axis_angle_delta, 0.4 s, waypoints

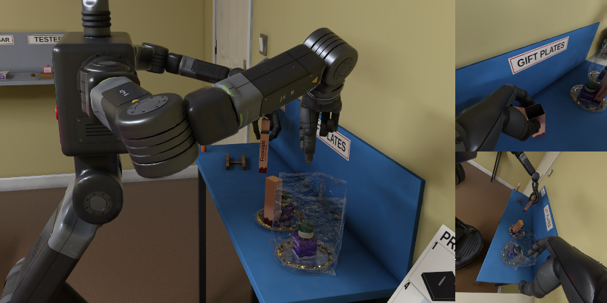R 383 -361 342, 0 0 -100, 34 94 0, 56, tips 15 11 125, 24 82 125, 6 82 126, -10 40 66, -22 39 59. L 497 277 164, -16 -47 -87, -94 33 0, 24, tips 15 -27 124, 23 -66 125, 7 -66 125, -10 -42 58, -22 -41 52. Base. Camera 33 -1186 648, 21 92 -33, 98 -22 1

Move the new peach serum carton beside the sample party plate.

right position: 0.0 0.0 0.0; gripper: 5.6; thumb: 0.0 0.0 0.0; index: 0.0 0.0 0.0; middle: 0.0 0.0 0.0; ring: 0.0 0.0 0.0; little: 0.0 0.0 0.0
left position: -2.5 -7.9 0.3; rotation: -0.01 0.00 -1.00 26.1; gripper: 0.9; thumb: 0.0 -0.7 -0.1; index: 0.0 0.3 -0.1; middle: 0.0 0.4 -0.2; ring: 0.0 0.0 0.0; little: 0.0 0.0 0.0
base: 0.0 0.0 0.0
